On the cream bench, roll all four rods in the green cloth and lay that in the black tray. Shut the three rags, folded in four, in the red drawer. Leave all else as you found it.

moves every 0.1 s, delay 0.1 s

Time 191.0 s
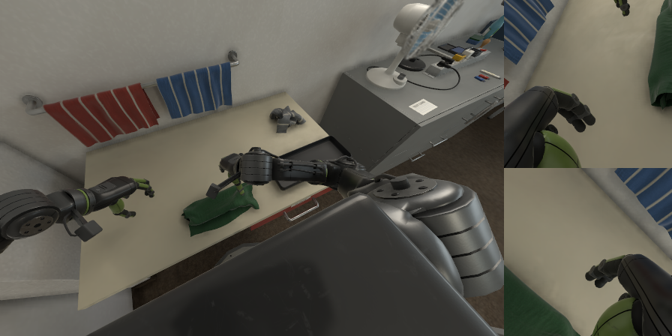C558 R486623318500600500442500581094t515492624i524601625m506601625r490540566l479539560e570604312 L420618295500600500459500409052t515487624i523419626m507420625r490460566l479461559e372553209 E474557

hold
R501499499
Ri499501500r500500501
Rt500498500i499502500m500502500r499499514l501499504
Rt500496499i498503499m499504500r498511539l501500525
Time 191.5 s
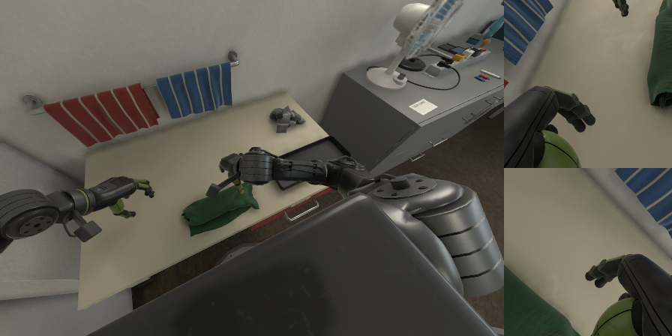C558 R486623318500600500442500581094t515492624i524602625m506601625r490540566l479539560e570604312 L420618295500600500458500409052t515487624i523419626m507420625r490460566l479461559e372553209 E474557

Rt500496499i498503499m498505500r496544553l497524546
Rr498564541l491557540
Rr499550518l492560520
Rr501527502l496544498
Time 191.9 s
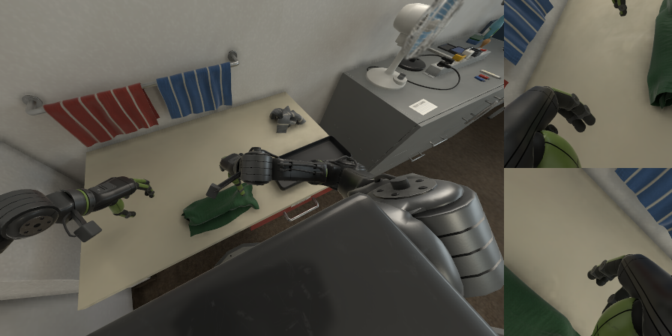C558 R486623318500600500442500581096t515489623i522605624m504606625r487576621l476559606e570604312 L420618295500600500458500409052t515487624i523419626m507420625r490460566l479461559e372553209 E474557

Rr500512498l500518493
R500499499t500503501i500496501m500496500r500504499l501505498
R499499497t500505501i500493502m500498500
R497499495500501500500t500503501i500497501m500497500
